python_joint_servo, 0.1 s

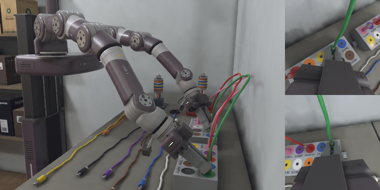R joints 32 89 6 43 -86 -26 62, 670 -460 951, 77 4 -64, 5 -100 0, 13. L joints -23 97 -9 42 53 16 -67, 674 -119 950, 50 -44 -75, -67 -75 -1, 12. Torso joints 889. Base. Camera 678 -1088 1257, -26 94 -20, 96 27 0
right.servo_j([0.565, 1.549, 0.099, 0.751, -1.506, -0.459, 1.077])
right.gripper.move(0.013)
left.servo_j([-0.393, 1.696, -0.163, 0.740, 0.921, 0.274, -1.161])
left.gripper.move(0.012)
torso.move(0.889)
base.move(0.000, 0.000, 0.000)

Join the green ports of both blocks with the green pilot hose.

right.servo_j([0.566, 1.530, 0.119, 0.766, -1.486, -0.460, 1.054])
right.gripper.move(0.000)
left.servo_j([-0.392, 1.668, -0.140, 0.770, 0.986, 0.268, -1.236])
left.gripper.move(0.000)
torso.move(0.888)
